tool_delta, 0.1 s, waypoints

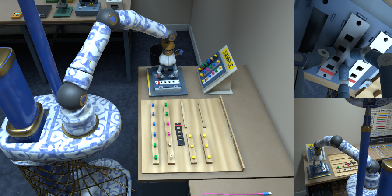R 102 899 1069, 0 100 0, 6 0 -100, 26, tips 0 -22 145, 17 11 144, -17 11 144. Base. Camera 962, -1 71 70, 100 1 0

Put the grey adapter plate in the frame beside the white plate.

R500500501500500500485t500503499i499498499m501498499 B500500500
